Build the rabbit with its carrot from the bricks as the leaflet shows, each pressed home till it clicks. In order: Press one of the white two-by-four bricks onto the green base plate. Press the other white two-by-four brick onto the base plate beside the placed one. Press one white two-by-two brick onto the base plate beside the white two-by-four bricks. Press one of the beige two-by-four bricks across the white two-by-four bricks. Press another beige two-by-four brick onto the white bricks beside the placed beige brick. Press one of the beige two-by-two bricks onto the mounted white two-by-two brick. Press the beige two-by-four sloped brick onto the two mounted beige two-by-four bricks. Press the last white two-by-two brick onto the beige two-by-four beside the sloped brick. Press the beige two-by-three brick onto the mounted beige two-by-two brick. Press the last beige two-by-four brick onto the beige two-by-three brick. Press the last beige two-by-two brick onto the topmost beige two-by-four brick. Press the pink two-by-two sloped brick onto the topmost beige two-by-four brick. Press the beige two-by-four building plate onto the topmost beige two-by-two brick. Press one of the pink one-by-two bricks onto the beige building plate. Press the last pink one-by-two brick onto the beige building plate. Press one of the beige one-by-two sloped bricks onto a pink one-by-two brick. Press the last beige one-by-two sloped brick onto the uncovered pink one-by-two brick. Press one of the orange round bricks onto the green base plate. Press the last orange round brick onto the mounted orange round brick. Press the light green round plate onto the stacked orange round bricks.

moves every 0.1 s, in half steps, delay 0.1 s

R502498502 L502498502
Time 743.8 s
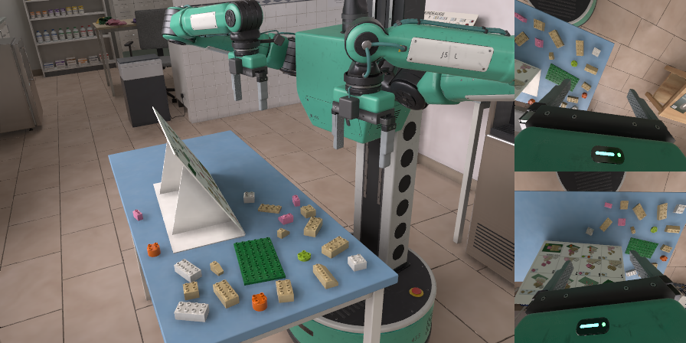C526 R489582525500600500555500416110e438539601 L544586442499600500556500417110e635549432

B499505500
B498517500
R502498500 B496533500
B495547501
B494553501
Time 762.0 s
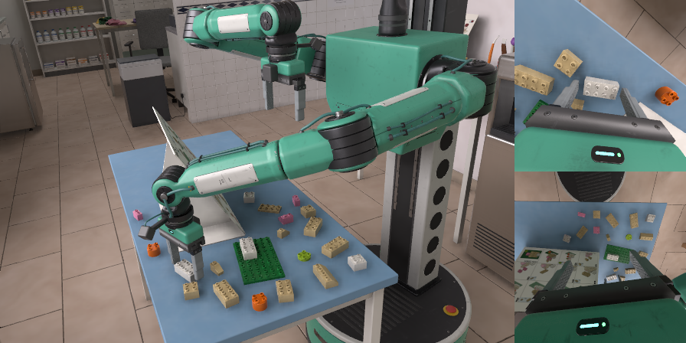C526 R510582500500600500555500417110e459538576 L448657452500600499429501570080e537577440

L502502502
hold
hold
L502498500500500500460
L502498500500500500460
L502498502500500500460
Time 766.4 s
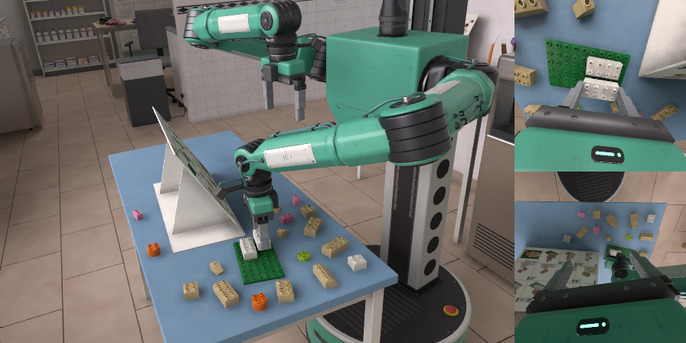C526 R510582500500600500555500417110e459539576 L492652470500600499479501598062e560566417

L498514500
L496510499e491502507
L496506501e491500507
L498504502
hold
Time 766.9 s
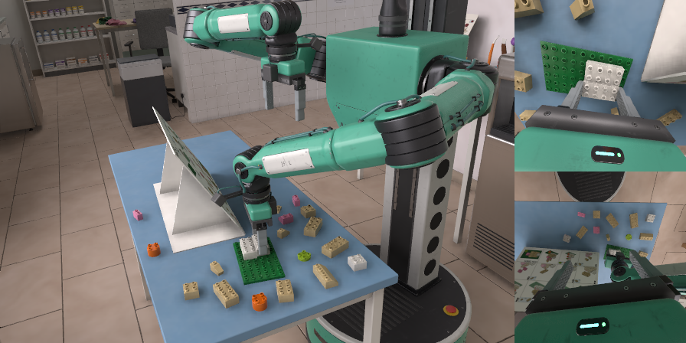C526 R510582500500600500555500417110e459538576 L491655470500600499479501598062e559567417

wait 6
L500500502
hold
hold
hold
L502500502
hold
L502508502
L502516502
L502520502
L502524502
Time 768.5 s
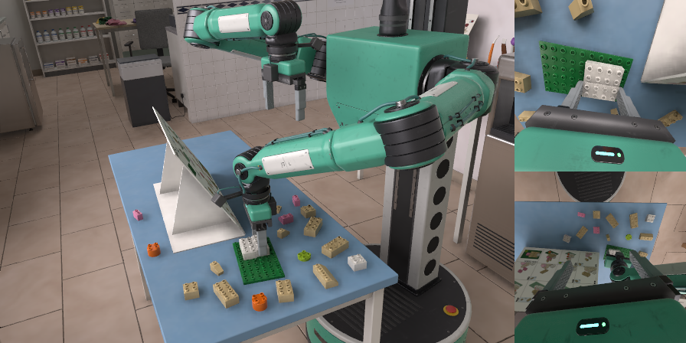C526 R510582500500600500555500417110e459538576 L491655470500600499479501598062e559567418

hold
hold
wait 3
L502508502
L502502502500498500511
L502500502
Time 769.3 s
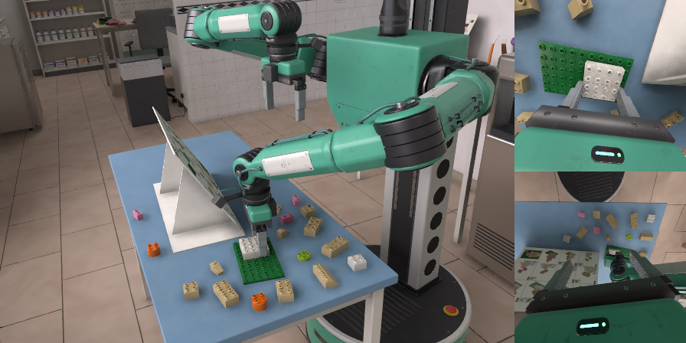C526 R510582500500600500555500417110e459539576 L491656470500600499478501598064e559568418

hold
hold
L502494502
L500482500500502500500
L500466500
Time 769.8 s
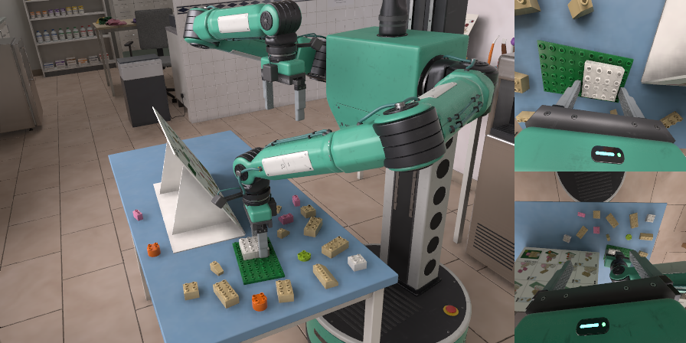C526 R510582500500600500555500417110e459538576 L490654470500600499479501598073e559567418

L502448498
L509440491500498500475e515468492
L531450466e540470476
L554468439500496500500e567478460
L573482418e591488449
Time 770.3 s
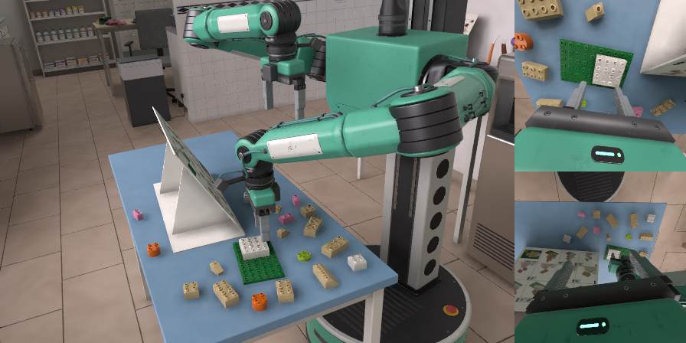C526 R510582500500600500555500417110e459538576 L496643463500600499477501597048e568560412

L584488412500498500500e603496449
L597490424500496498500e612498452
L605494445e609500462
L614500481500496498500e604502469
L620502510e594504478
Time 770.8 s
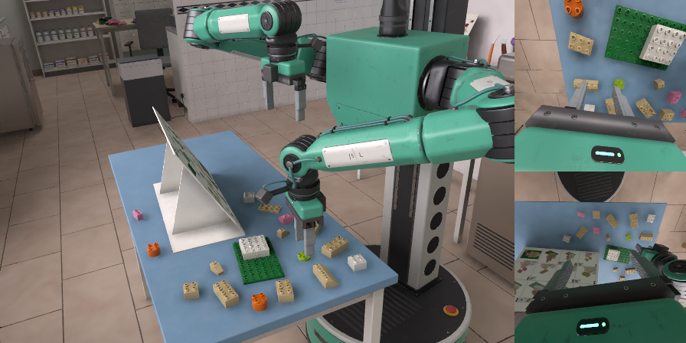C526 R510582500500600500555500417110e459538576 L522641447500600500474500597048e598559400

L614506524500498500500e585506485
L600508523500496500500
L574516519
L550524514500498498500
L525524508
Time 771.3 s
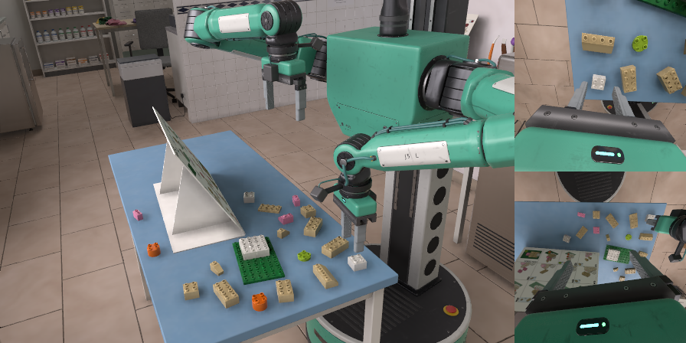C526 R510582500500600500555500417110e459539576 L546645451500600500472500596048e615562398

L509518505
hold
L500500502
hold
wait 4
L499498504
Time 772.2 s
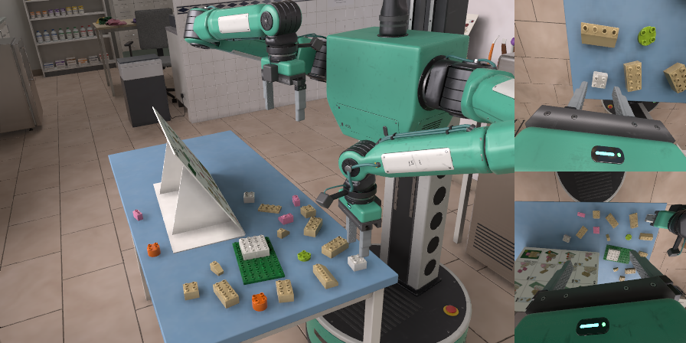C526 R510582500500600500555500417110e459539576 L547648452500600500472500596048e615563398

hold
L500498502
hold
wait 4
L500512500500498500500
L500526500
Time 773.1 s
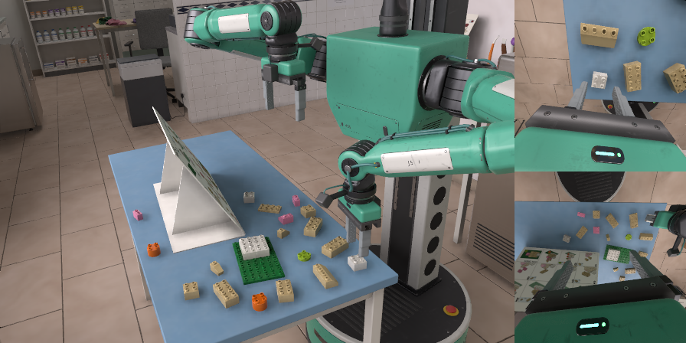C526 R510582500500600500555500417110e459539576 L546648452500600500472500596048e615563398

L502534500
L502534502
L502528502
L502520502
L500510502
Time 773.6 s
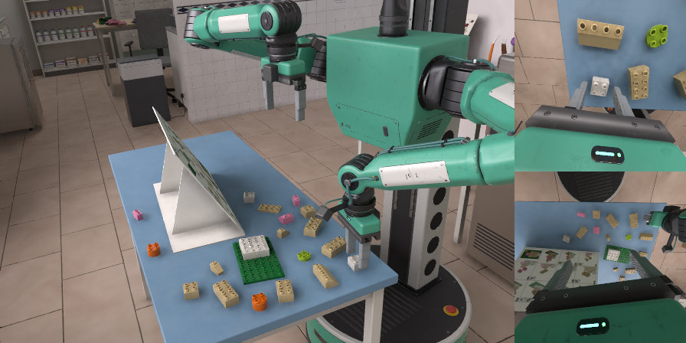C526 R510582500500600500555500417110e459539576 L546656451500600500471500596048e613568397

hold
hold
L502498502500500500460
L502498502500500500460
L502498502498500500466
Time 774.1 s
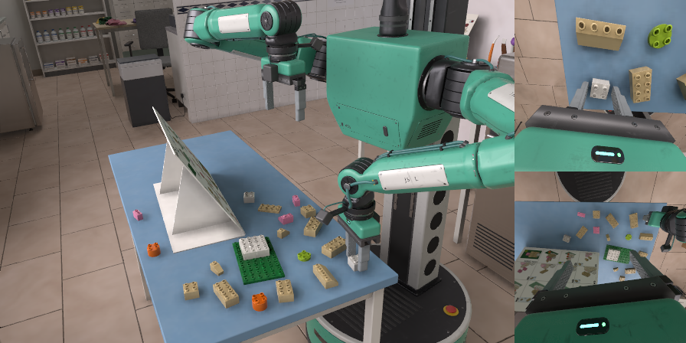C526 R510582500500600500555500417110e459539576 L546657451500600500471500596031e613568397

Le492494501
hold
hold
hold
hold
hold
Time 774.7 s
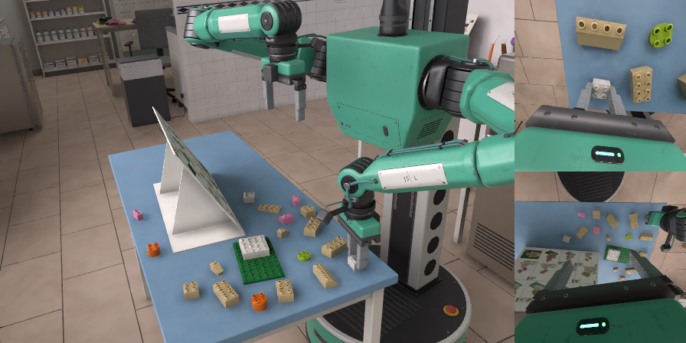C526 R510582500500600500555500417110e459538576 L546657451500600500471500596030e612567397

L500486502
L499472504
L499458504500498500500
L495450503500492500500
L479448503500474500500
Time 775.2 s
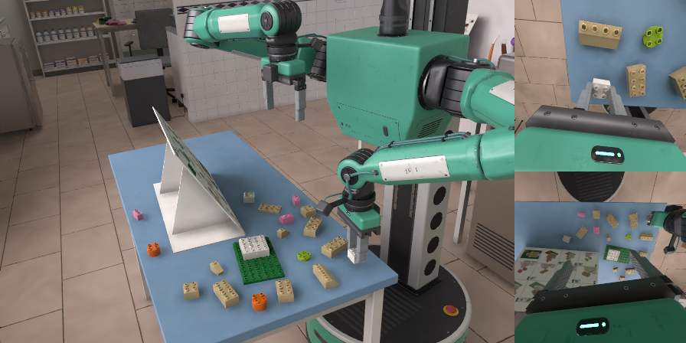C526 R510582500500600500555500417110e459538576 L545648452500600500467500594030e614564398

L459452506498456500500e465474505
L434472508498446498500e434480508
L413488511500442500500e415490513
L405498512500440500500e406498518
L405498512500440502500e412500521
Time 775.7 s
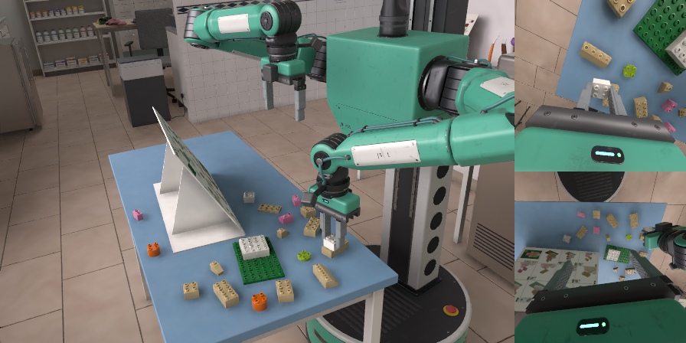C526 R510582500500600500555500417110e459538576 L528643453501600500428501570030e597560400

L405498512500440502500e413502525
L405496512500440502500
L405496512498440500500
L407498510498440502500
L414500509498440502500e430506534
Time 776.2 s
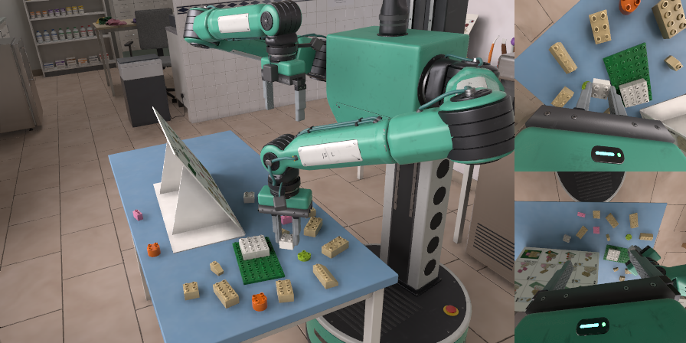C526 R510582500500600500555500417110e459538576 L502643456501600500402501521030e576561408

L426502509500440502500e438506533
L448512506500450502500e454512525
L469522505500462502500e471514516
L488522502500476502500
L498514502500488500500
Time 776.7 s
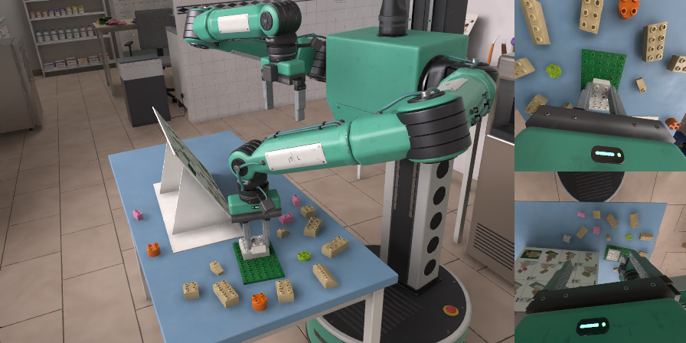C526 R510582500500600500555500417110e459539576 L489647457500600500402500480030e566563413

hold
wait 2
L502498500
hold
L504498499
hold
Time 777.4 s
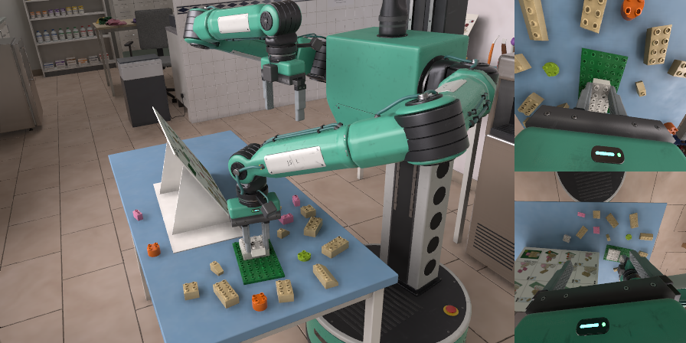C526 R510582500500600500555500417110e459539576 L490648457500600500402500479030e566563413

hold
hold
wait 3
L502512502
L502522502
L500526502
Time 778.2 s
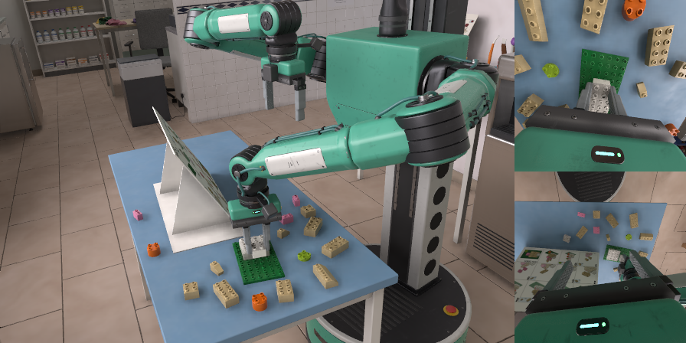C526 R510582500500600500555500417110e459539576 L490650457500600500402501479030e566565413

L500520502
L501514504
L501508506
L499506506
L499506504
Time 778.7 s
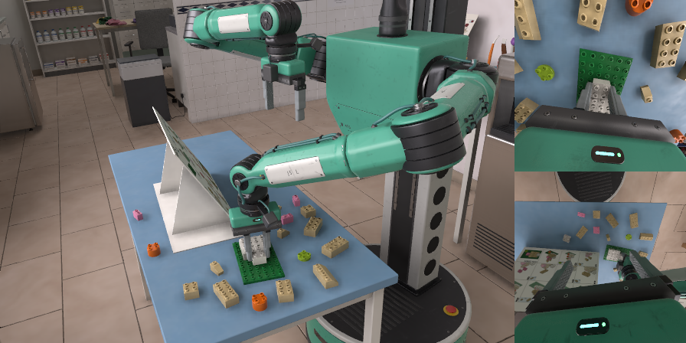C526 R510582500500600500555500417110e459539576 L490654458500600500402500479030e564567414

hold
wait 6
L502506502
L502510502
L502514502
L502516502
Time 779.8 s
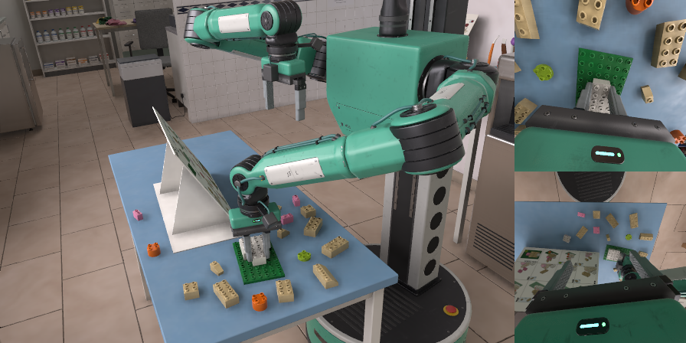C526 R510582500500600500555500417110e459539576 L490655458500600500402500479030e564568414

hold
L502512502
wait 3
L502506502
L502500502500500500511
hold
L502498502
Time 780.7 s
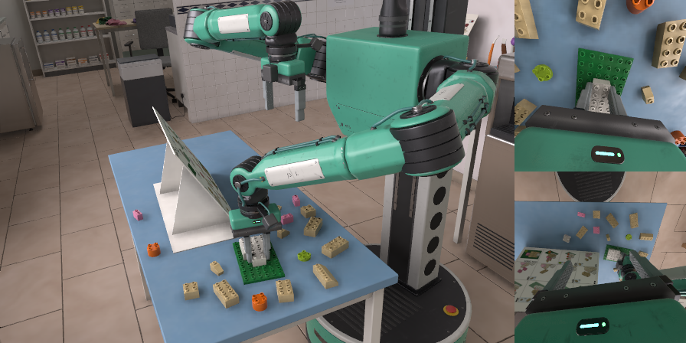C526 R509582500500600500555500417110e459539576 L490655458500600500402500479030e564568414

hold
hold
hold
L502496500
L500480500
L500462500e500476502
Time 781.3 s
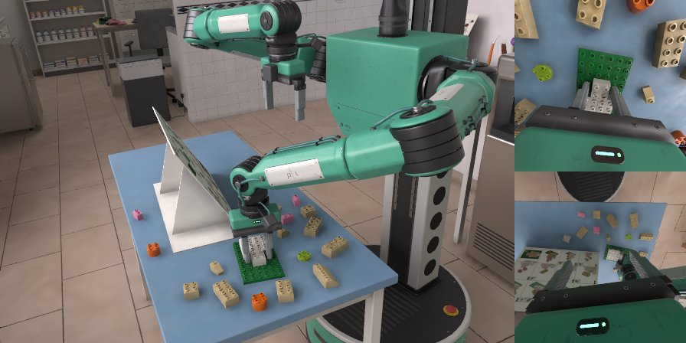C526 R510582500500600500555500417110e459539576 L490654458500600500402500479041e565567413

L495442493498494500500
L489436482500488500507
L467456452500482500500
L449484421500476500500
L438498405500474500500e480514511
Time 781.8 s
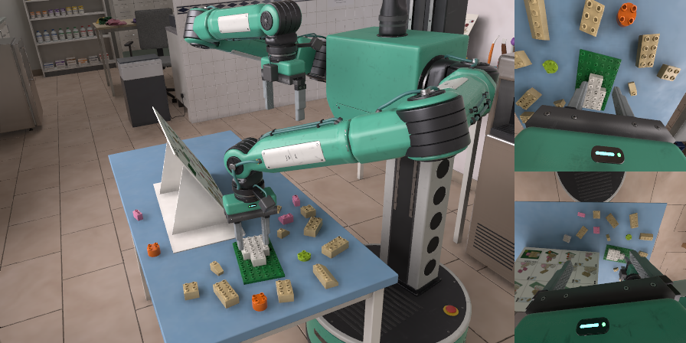C526 R510582500500600500555500417110e459538576 L483643448500600500406500466048e565563413

L439502408500476500500e473514516
L452510428498480500500
L469520453498484502500
L483522477498490502500
L495518493
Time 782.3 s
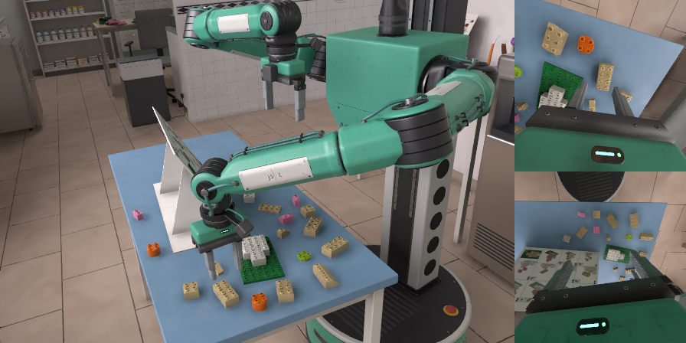C526 R510582500500600500555500417110e459538576 L472647431500600500413500451048e560567416

L500508500500498500500
L502502500
hold
hold
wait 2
L502498502
